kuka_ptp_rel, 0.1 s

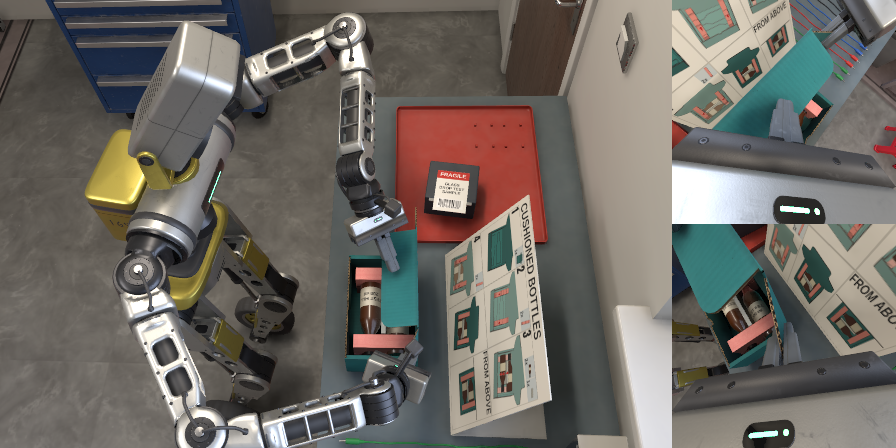R joints 79 54 -84 82 -58 60 -62, 531 -190 163, 15 68 -71, 98 -21 1, 2. L joints 108 29 -107 113 -109 42 46, 467 -31 230, 44 -52 -74, -77 -64 0, 0. Torso joints 445. Base. Camera 587 -654 1438, -18 49 -85, 97 23 -7

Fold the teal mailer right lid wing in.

R: PTP_REL {A1 0.26, A2 1.20, A3 -0.53, A4 2.45, A5 -1.46, A6 -2.16, A7 3.40}
R: GRIP(0.4)
L: PTP_REL {A1 0.10, A2 0.05, A3 0.22, A4 0.13, A5 0.15, A6 0.23, A7 -0.03}
L: GRIP(0.8)
